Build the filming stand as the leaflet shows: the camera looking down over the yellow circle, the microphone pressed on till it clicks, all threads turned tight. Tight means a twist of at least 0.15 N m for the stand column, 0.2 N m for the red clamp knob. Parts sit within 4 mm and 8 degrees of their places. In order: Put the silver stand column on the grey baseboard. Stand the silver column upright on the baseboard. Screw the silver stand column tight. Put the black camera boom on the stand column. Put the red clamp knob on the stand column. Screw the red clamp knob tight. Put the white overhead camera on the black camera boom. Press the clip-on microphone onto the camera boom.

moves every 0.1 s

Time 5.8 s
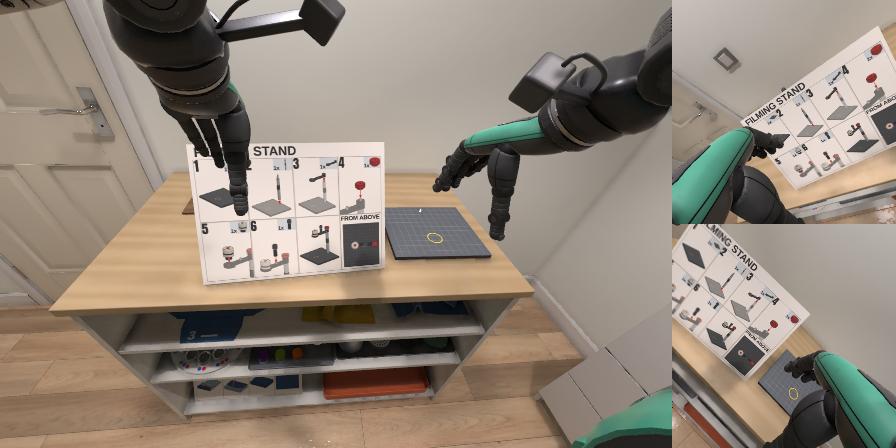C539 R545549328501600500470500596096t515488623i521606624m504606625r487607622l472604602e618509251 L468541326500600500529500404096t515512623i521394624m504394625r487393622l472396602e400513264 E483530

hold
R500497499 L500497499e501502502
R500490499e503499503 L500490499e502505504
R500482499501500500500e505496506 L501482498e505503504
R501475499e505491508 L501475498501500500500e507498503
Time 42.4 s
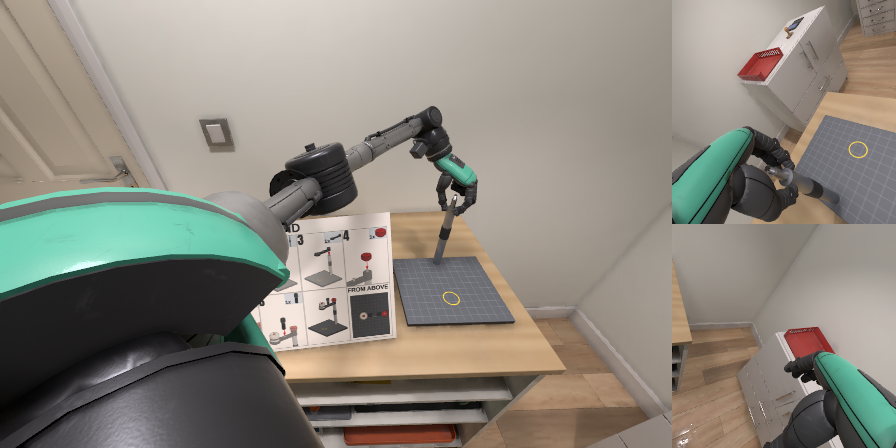C538 R614551230500600500578500562096t515488623i521606624m504606625r487607622l472604602e580527134 L567592387501600500413501549013t516466624i524436625m506438626r490457556l478458551e489546343 E552536

L499500500500502501500t499496499i499503499m499503499r500501500
Lt500501500i500499500m499500500
L499500501500493501500i500499500m500499500
L499500501501480500500t500502500i500498500m500498500
L499500500501469500500t500502500i500498500e451509513
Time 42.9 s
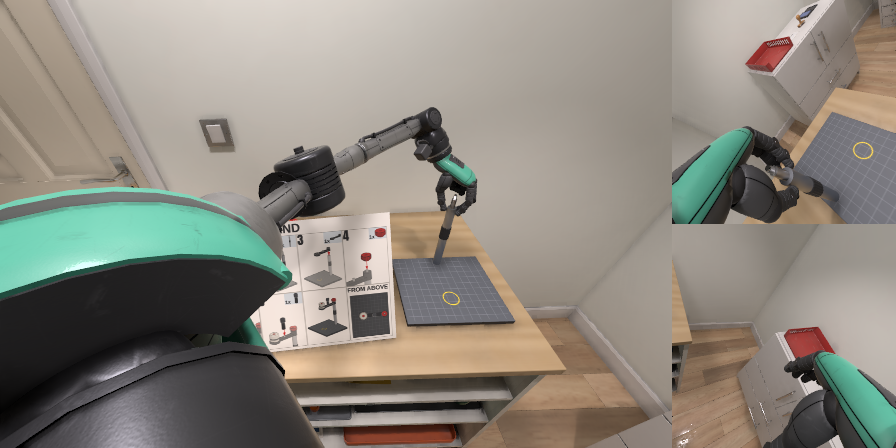C538 R614551230500600500578500562096t515488623i521606624m504606625r487607622l472604602e579527134 L566593387500600500408499539018t516468624i524433626m505437626r490458556l478458551e484547344 E552536

L499500498500460500500m500498500
L500500497500453500500i500499500
L501500497500451499500
L502499498500452499500t500501500r500500501
L502500499500451499500t500502500i500502499m500499499r500500503l500501501
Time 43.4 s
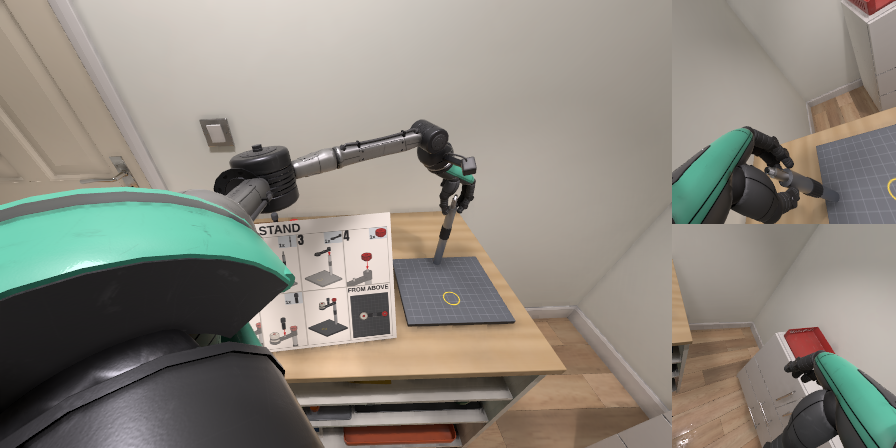C538 R614551230500600500578500562096t515488623i521606624m504606625r487607622l472604602e580528134 L567593386500600500410500457022t516470624i524432626m505435626r490458556l478458551e465547347 E552536

L502500500500448500500t499503500r500501503l501502505
L502499500501445500500i500502500
L502499500501442500500m501500500r500500502
L501499500501441501500r500500502l500500503
L500500500500440501500l500500502e552499489
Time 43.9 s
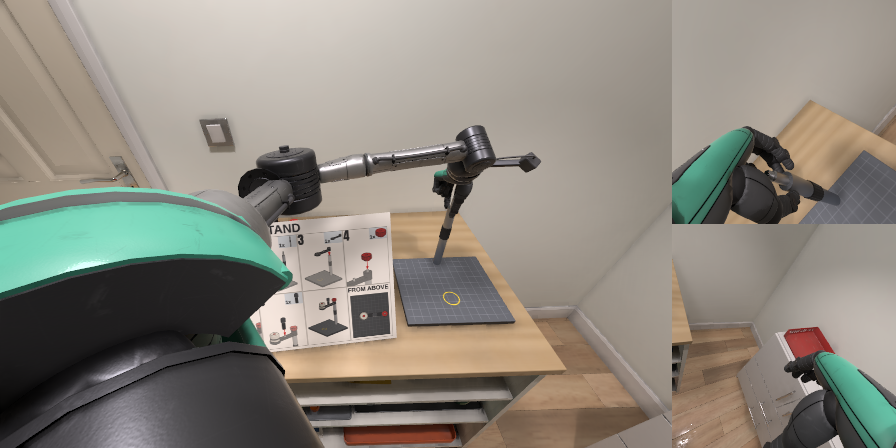C538 R614551230501600500578500562096t515488623i521606624m504606625r487607622l472604602e580528134 L567593386501600500485500401024t515473624i524434625m506434625r490459561l479460557e476548346 E552536

L500499500500440501500r500500502
L500499500500442501500r500500502
L500500499500446501500r500500502
L500500498500455502500t501499500
L500501497499464502500t501498500r500501501
